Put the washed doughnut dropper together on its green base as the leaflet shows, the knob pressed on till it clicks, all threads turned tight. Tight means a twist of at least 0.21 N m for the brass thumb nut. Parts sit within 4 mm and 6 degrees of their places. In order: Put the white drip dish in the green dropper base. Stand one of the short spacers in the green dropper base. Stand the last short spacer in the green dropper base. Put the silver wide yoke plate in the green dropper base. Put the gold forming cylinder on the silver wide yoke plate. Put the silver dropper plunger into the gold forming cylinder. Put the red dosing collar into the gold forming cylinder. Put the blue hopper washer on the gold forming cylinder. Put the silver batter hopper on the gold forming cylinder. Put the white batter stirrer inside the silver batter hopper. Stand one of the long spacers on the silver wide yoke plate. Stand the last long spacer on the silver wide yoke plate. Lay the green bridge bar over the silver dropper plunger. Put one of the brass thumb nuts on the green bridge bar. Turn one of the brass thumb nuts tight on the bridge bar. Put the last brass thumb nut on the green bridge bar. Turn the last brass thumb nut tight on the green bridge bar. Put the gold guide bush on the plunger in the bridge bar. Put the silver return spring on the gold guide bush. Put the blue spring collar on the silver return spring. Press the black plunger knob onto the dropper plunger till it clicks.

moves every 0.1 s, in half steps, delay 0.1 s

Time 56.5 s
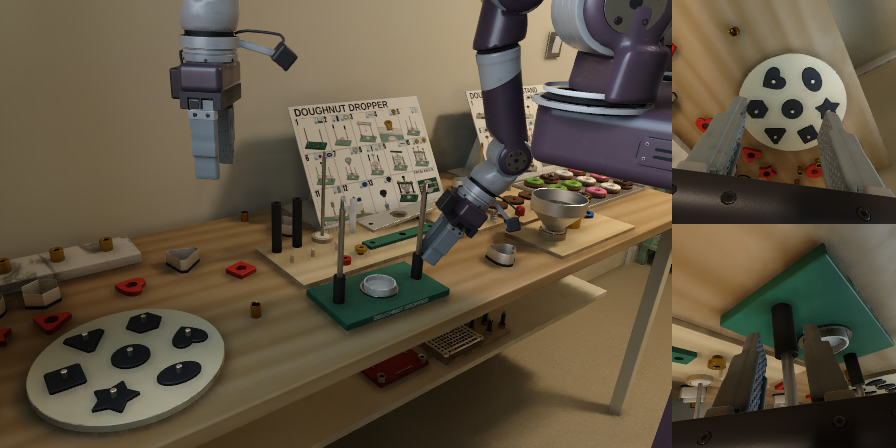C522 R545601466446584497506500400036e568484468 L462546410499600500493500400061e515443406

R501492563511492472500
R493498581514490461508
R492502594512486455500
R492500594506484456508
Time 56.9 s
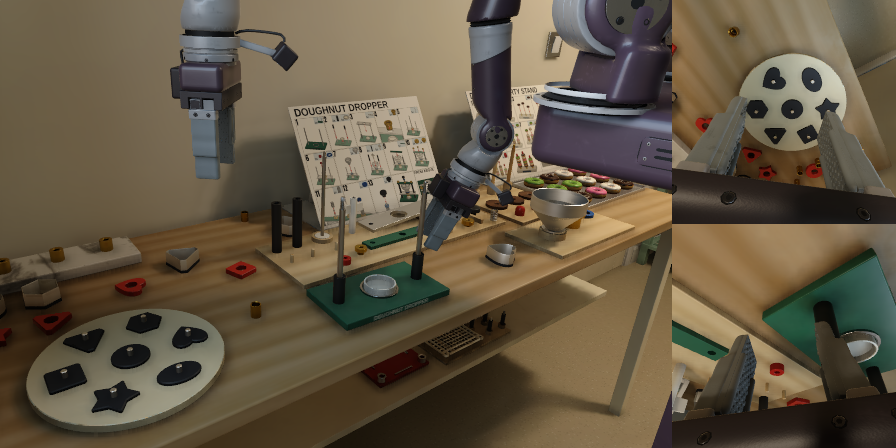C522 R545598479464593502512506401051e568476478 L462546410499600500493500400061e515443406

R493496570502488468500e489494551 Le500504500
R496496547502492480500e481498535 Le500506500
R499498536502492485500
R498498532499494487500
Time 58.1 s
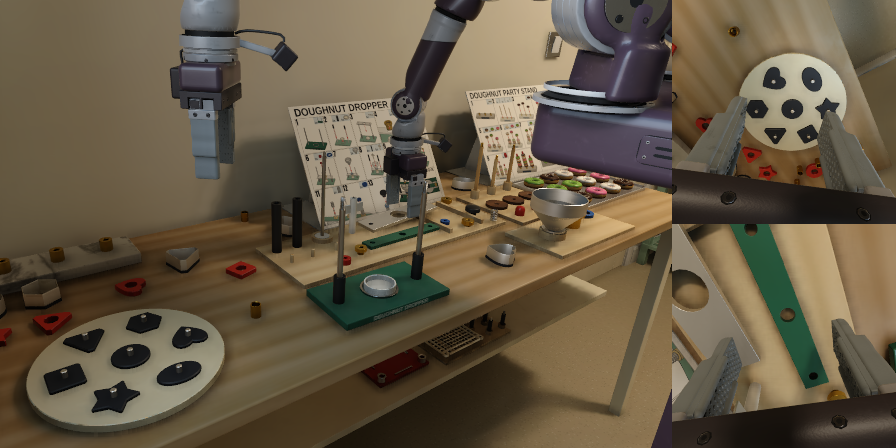C522 R539598521504600502545500411077e569482505 L462546410499600500493500400061e516443406

R489500575504478495500
R493510549503486498500
R498516527503492501500
R500512512
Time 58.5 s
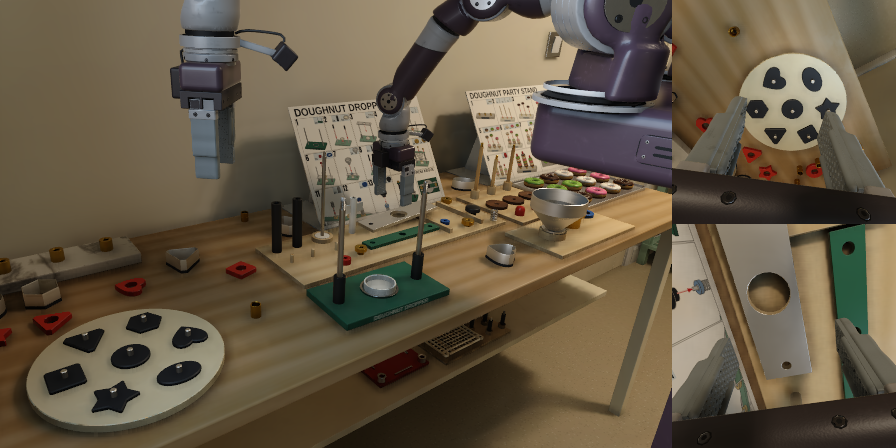C522 R536598537507600504558499419082e571490511 L462546410499600500493500400061e516443406

R500504504501498502503
hold
hold
hold
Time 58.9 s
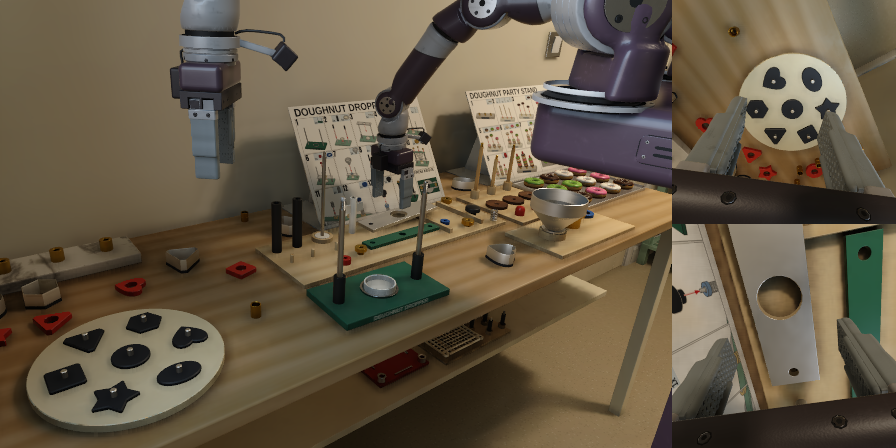C522 R535600539507600505560500420085e572493512 L462546410499600500493500400061e516443406

R503498498
hold
hold
R503502501500500500492
R503518501
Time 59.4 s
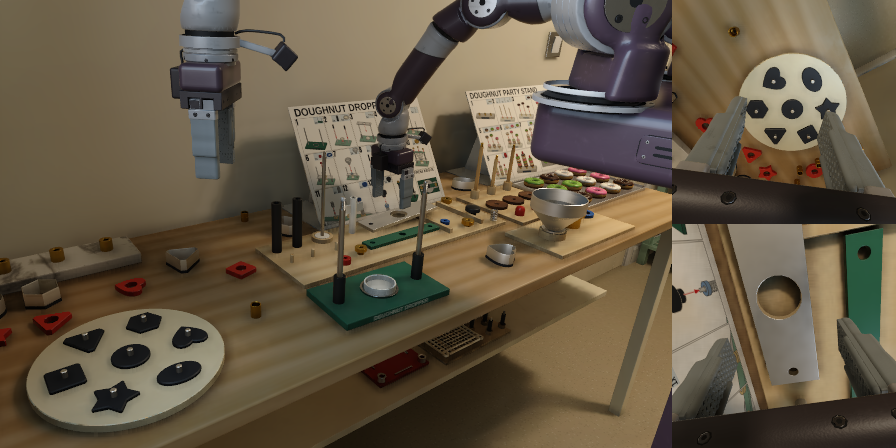C522 R535600539507600505560500420085e572492512 L462546410499600500493500400061e516443406

R505534501500500500491
R505540501
R504538502
R504530502
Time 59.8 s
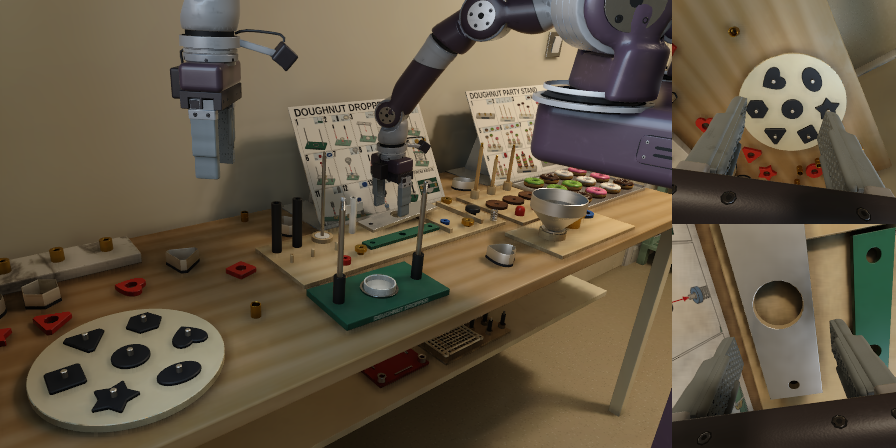C522 R536607539507600505560500420074e572499512 L462546410499600500493500400061e516443406

R504518500
R504508500
hold
R503498501
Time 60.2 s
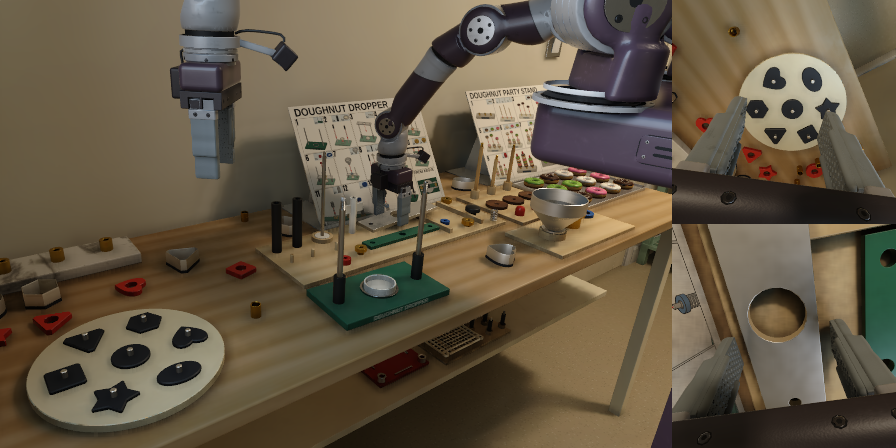C522 R536612539507600505560500420074e573504512 L462546410499600500493500400061e516443406

R502498499500502500472
R502498499
hold
hold
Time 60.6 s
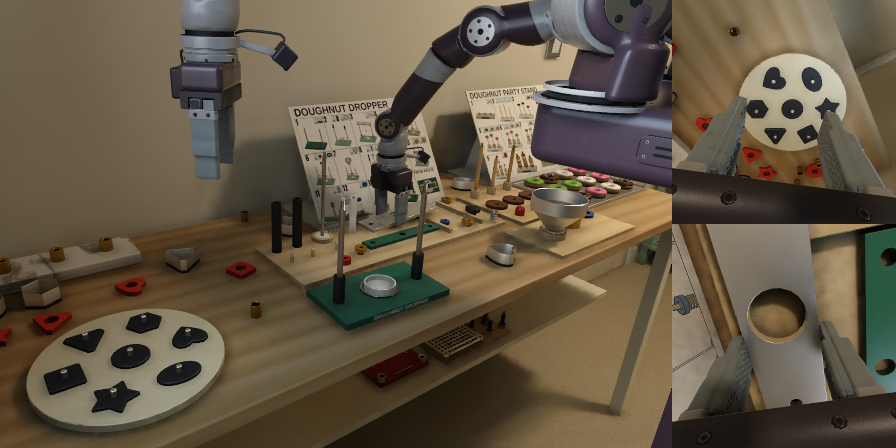C522 R536612539507600505559500420058e573505512 L462546410499600500493500400061e516443406

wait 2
R503474501
R503446501500502500500
R503416501500504500500
R502392496500506500500
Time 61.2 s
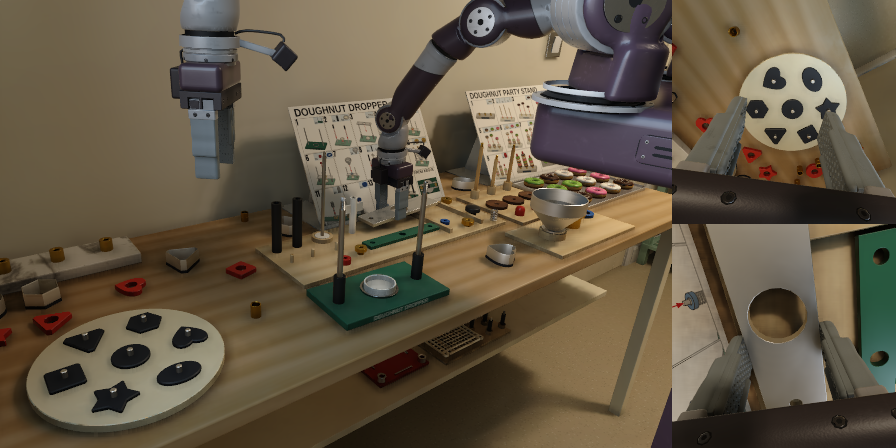C522 R536607539507600505559500419058e572499512 L462546410499600500493500400061e516443406

R500380484500508500500
R495384465500506500500
R488402435498504501500
R481422408
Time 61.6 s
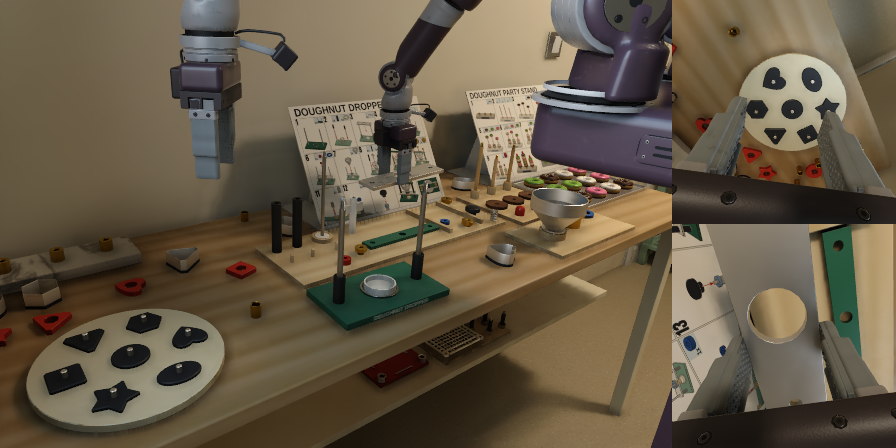C522 R535583535506600506555502416058e573475509 L462546410499600500493500400061e516443406

R480438395498500501500
R480444390
R479446389497500502500
R476446388498500504500
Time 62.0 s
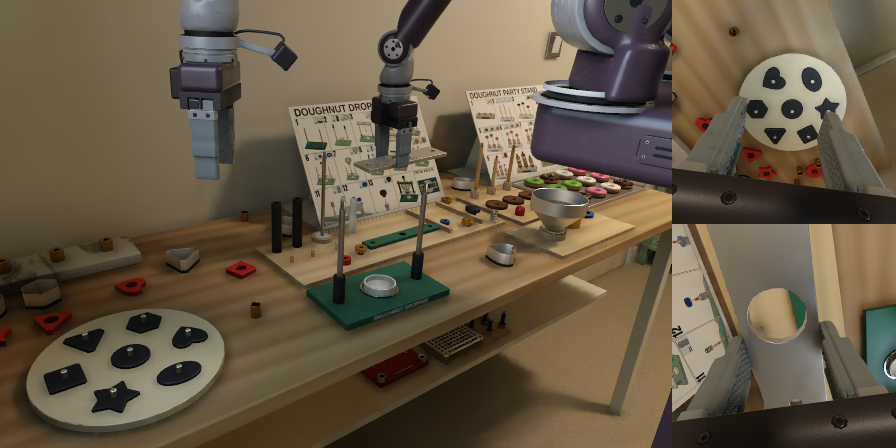C522 R531569514504600505554502416058e572460495 L462546410499600500493500400061e516443406

R478448387498500504500
R478450387497498502500
R478458384
R476470381497498502500
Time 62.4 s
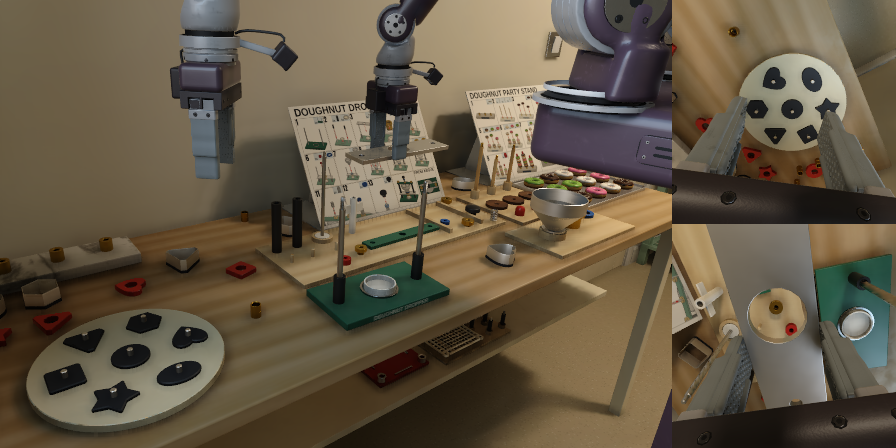C522 R526558489502600504554503416058e573452480 L462546410499600500493500400061e516443406

R476492384
R478506387497498502500
R482514401
R486516420496500500500
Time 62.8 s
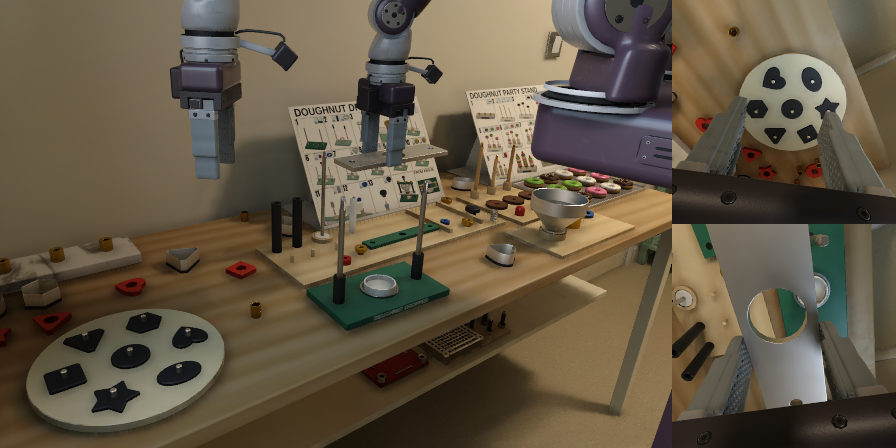C522 R520556464501600503555502417058e571453466 L462546410499600500493500400061e516443406

R491520447
R497524472
R502516487
R502502496499500503500
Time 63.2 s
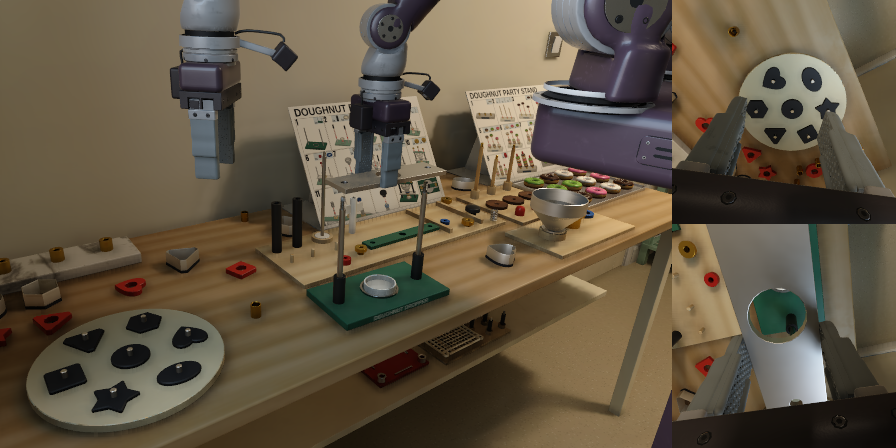C522 R518561451501600501555501417058e569459459 L462546410499600500493500400061e516443406

hold
hold
R503498501
R503502501
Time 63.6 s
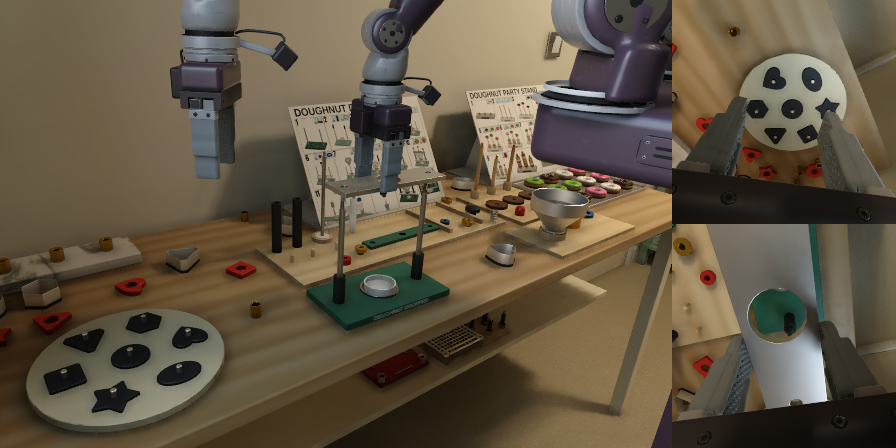C522 R518562451500600501555501417058e569459459 L462546410499600500493500400061e516443406

R503506501501500497500
R503508501
R503508501
R504506500
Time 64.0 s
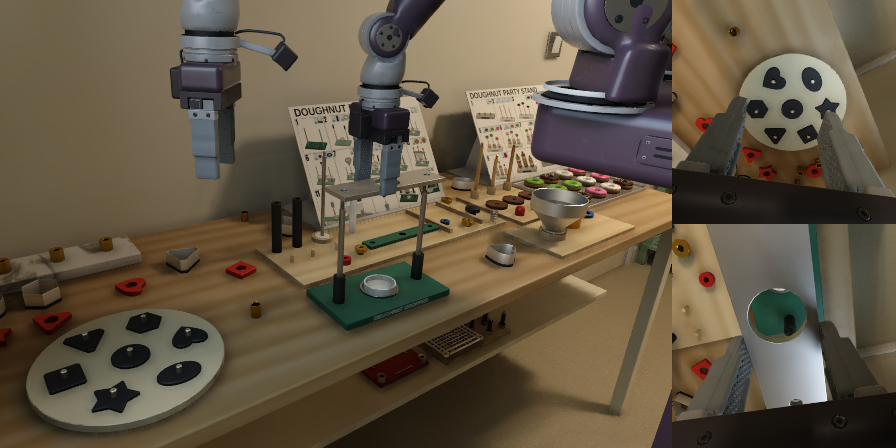C522 R518564451501600501555500417058e568461459 L462546410499600500493500400061e516443406

R504506500
R504508500
R503508501
R503508501
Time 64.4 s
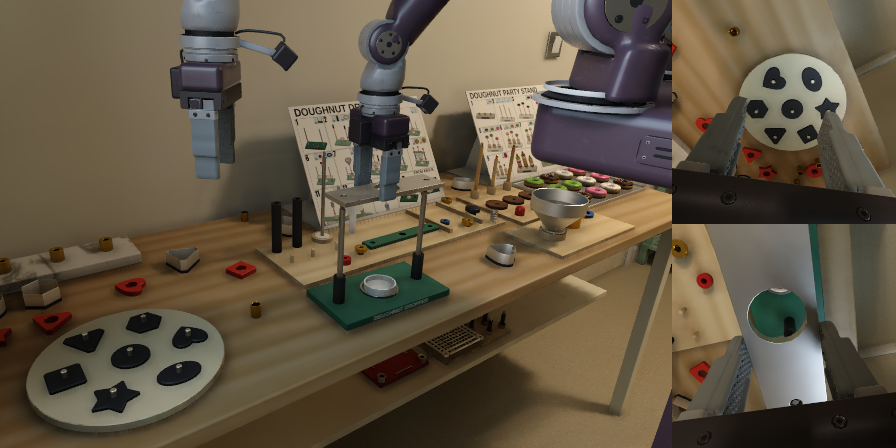C522 R518566451501600501555500417058e568463459 L462546410499600500493500400061e516443406

R503508501
R503506501
R504506500
R504508500
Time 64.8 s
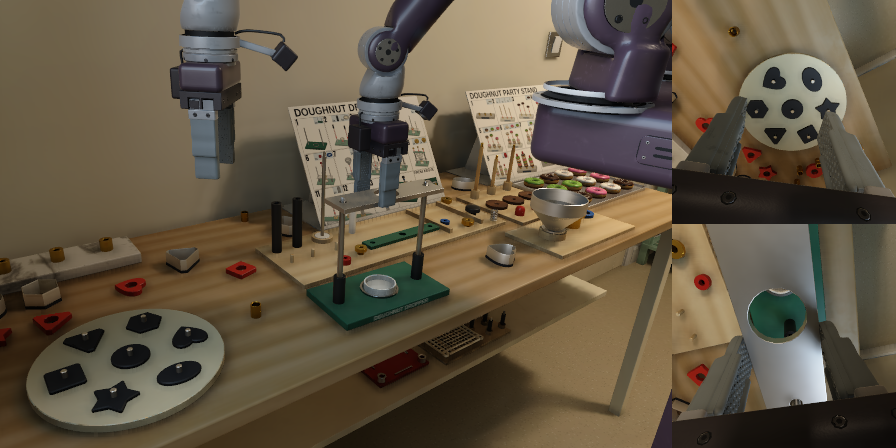C522 R517568451501600501555500417058e567464459 L462546410499600500493500400061e516443406

R504506500
R503502501
hold
hold
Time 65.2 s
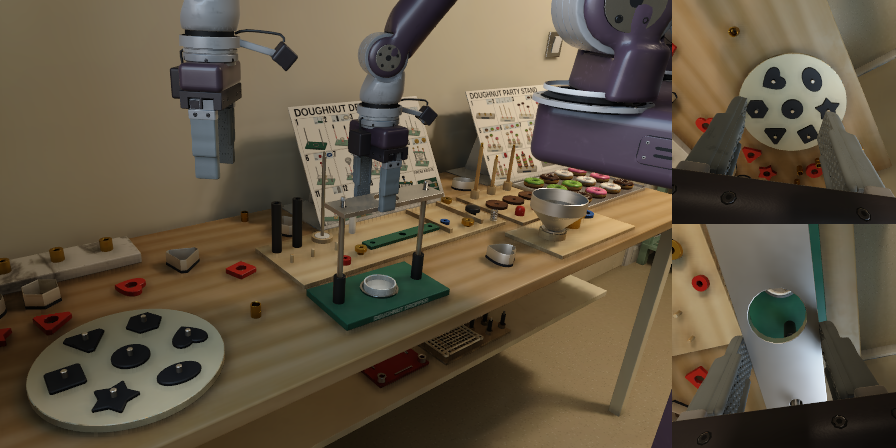C522 R518570451501600501555500417058e567466459 L462546410499600500493500400061e516443406

hold
hold
R504514500
R504532500
R502542499
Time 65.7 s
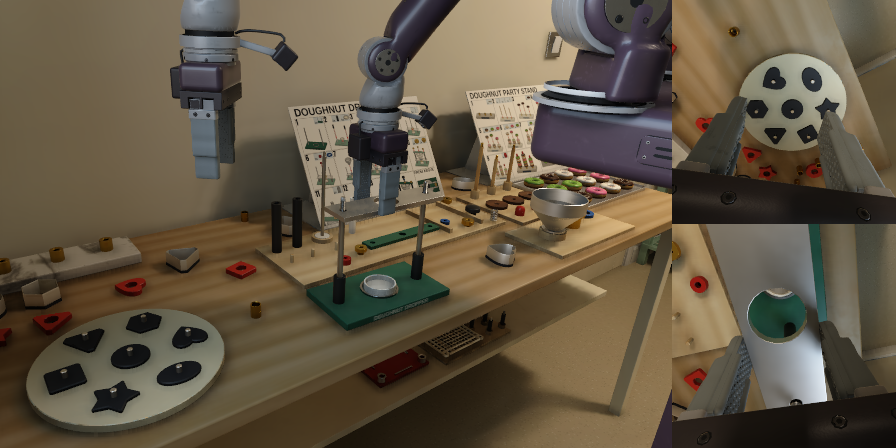C522 R518573451501600501555500417058e566467459 L462546410499600500493500400061e516443406

R502546499
R504546500
R504546500
R503546501
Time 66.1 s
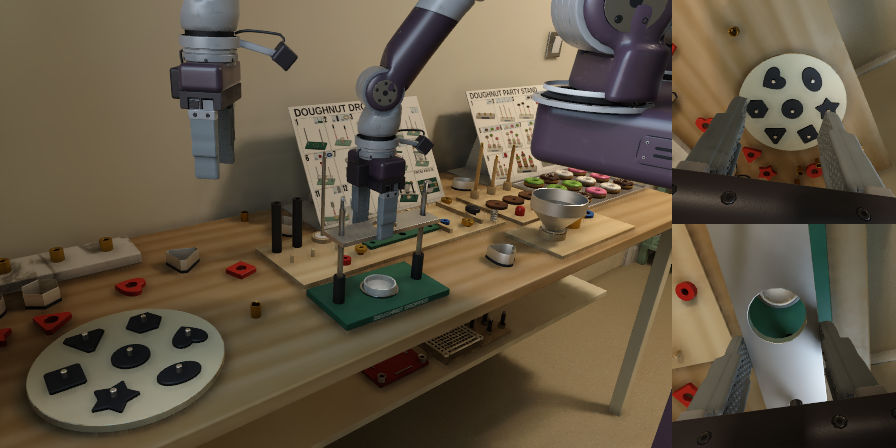C522 R517584451501600501555500417058e564475458 L462546410499600500493500400061e516443406

R504548500
R503546501
R503542501
R503534501
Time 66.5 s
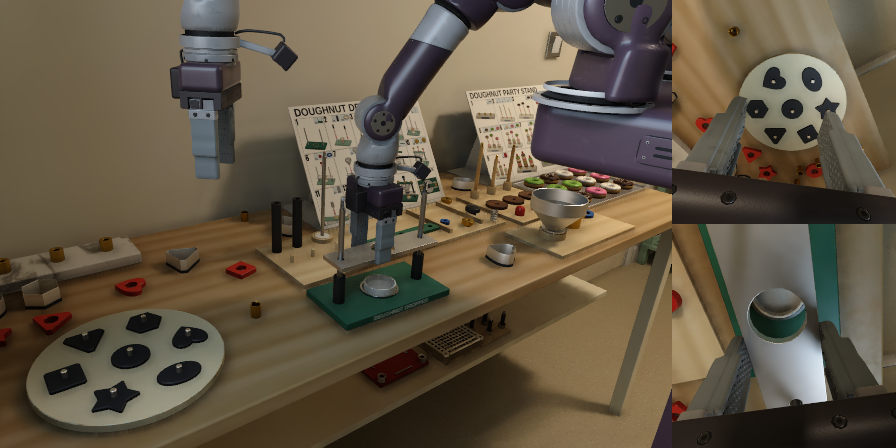C522 R517595451501600501555500417058e562485458 L462546410499600500493500400061e516443406

R504522500
R504510500
hold
hold
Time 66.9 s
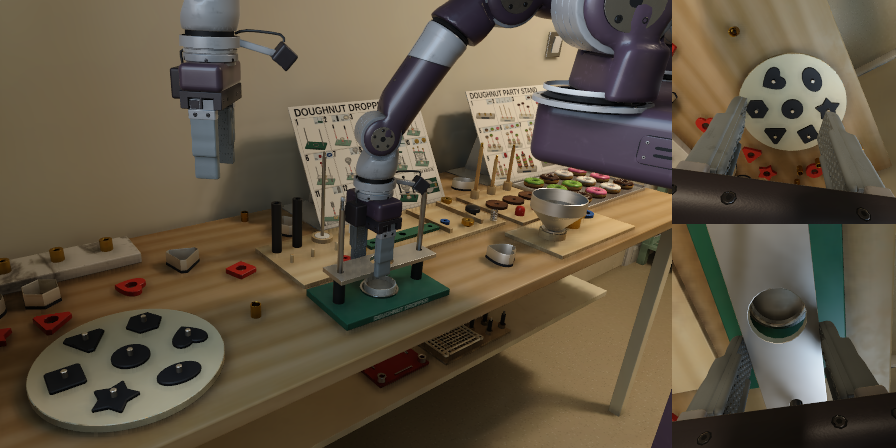C522 R517599451501600501555500417058e562490458 L462546410499600500493500400061e516443406

R503498501500500500512
hold
hold
hold
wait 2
